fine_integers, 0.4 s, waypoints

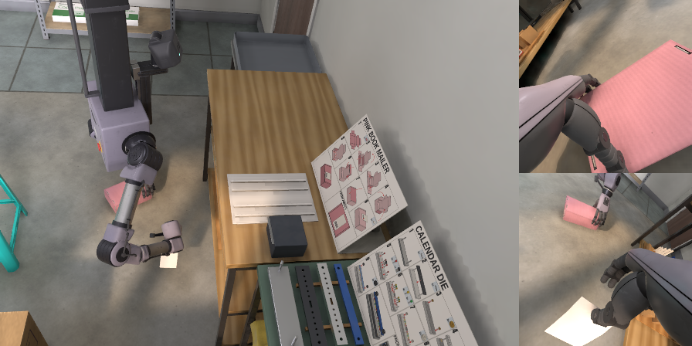R 115 -250 290, -5 -13 -99, 34 93 -14, 47, tips 15 16 124, 23 77 125, 5 78 125, -11 40 66, -27 38 59. L 112 302 62, -12 14 -98, -21 96 16, 96, tips 15 27 115, 28 -127 109, 5 -124 113, -19 -133 102, -42 -114 94. Base. Camera -212 -1334 2039, 38 56 -73, 89 -43 14
11482,-24980,29000,-5426,-30625,2161,4665,1470,1585,12424,2325,7748,12514,500,7751,12498,-1131,4016,6593,-2710,3783,5900,11249,30213,6210,3346,-30104,-2310,9600,1470,2682,11467,2842,-12705,10888,500,-12412,11340,-1893,-13285,10222,-4249,-11434,9407,0,0,0

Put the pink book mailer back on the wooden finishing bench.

11535,-24957,28958,-5430,-30630,2162,4707,1457,1587,12427,2368,7744,12513,500,7750,12495,-1155,3969,6527,-2737,3777,5908,11969,30386,7149,3461,-30746,-2371,9600,1472,2196,11815,2841,-12500,10992,500,-12283,11387,-1885,-13014,10390,-4251,-11546,9298,-13,4,3
